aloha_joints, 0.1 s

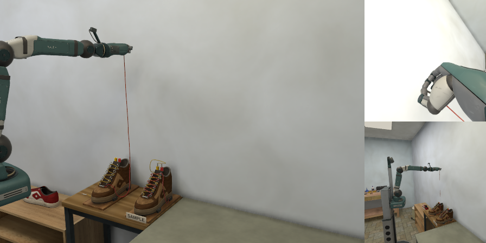R joints 3 3 93 0 90, 704 -1 762, 83 56 -9, 56 -83 -6, 0, tips 18 38 106, 19 51 108, 7 44 67. Torso joints 750. Camera -510 -1370 876, 74 62 -25, 64 -77 0
[0.054, 0.047, 1.622, 0.005, 1.564, 0.00, 0.018, 0.038, 0.106, 0.019, 0.051, 0.108, 0.007, 0.044, 0.067, 0.750]

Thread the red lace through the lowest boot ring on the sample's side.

[0.054, 0.083, 1.760, -0.138, 1.544, 0.00, 0.019, 0.042, 0.104, 0.020, 0.048, 0.105, 0.007, 0.044, 0.066, 0.750]
